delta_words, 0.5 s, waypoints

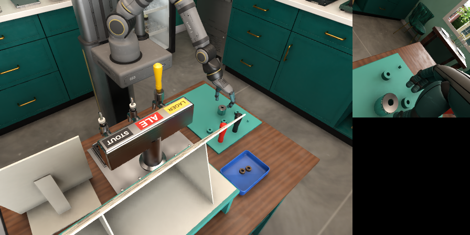R 209 663 764, -1 100 0, 76 1 -65, 46, tips 12 10 105, 20 68 106, 5 69 105. Base. Camera 747, 1 71 71, 100 -2 0

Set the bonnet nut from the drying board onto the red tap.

R right 5 down 50 away 6 tipaway 0 open 1t500500500i500500500 B500500500
